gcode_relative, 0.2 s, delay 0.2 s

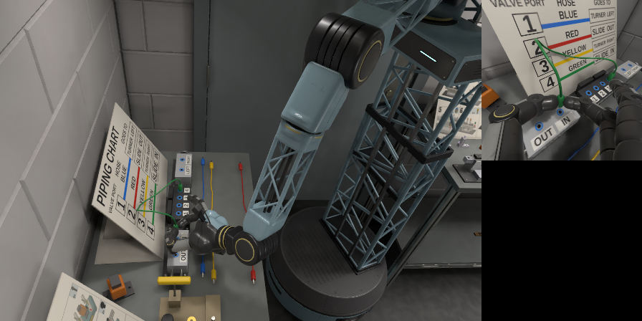R 820 115 103, 50 -72 -48, -82 -58 1, 6, tips 0 -18 158, 30 94 177, 0 12 161, -30 94 177. Camera 958 721 955, -34 -65 -68, -92 38 9

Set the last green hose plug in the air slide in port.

G91 G1 X-0.8 Y-0.5 Z-6.9 A0.0 B0.0 C0.0 S0.0
